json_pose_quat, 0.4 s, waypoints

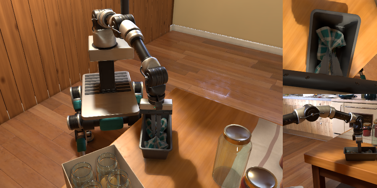R 718 169 786, 9 2 -100, -25 -97 -4, 6. Camera 1534 -47 1540, -82 15 -55, 17 98 1
{"arm": {"position": [0.718, 0.169, 0.786], "rotation": [0.016, -0.991, 0.129, -0.042], "gripper": 0.006}}

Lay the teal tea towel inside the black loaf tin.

{"arm": {"position": [0.718, 0.169, 0.782], "rotation": [0.016, -0.991, 0.128, -0.042], "gripper": 0.007}}
